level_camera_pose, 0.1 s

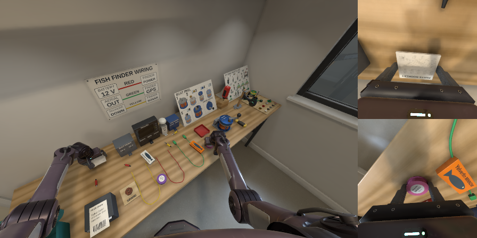R 233 766 504, 0 94 34, -100 0 -1, 56. L -553 758 380, -16 96 23, -83 0 -56, 103. Base. Camera 784, 0 70 71, 100 0 0
R558692376500594534400500499056 L362689345484596523417500444103 B500500500

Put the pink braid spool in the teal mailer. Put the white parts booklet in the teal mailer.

R558692376500594534400500499049 L362689345484596523417500444091
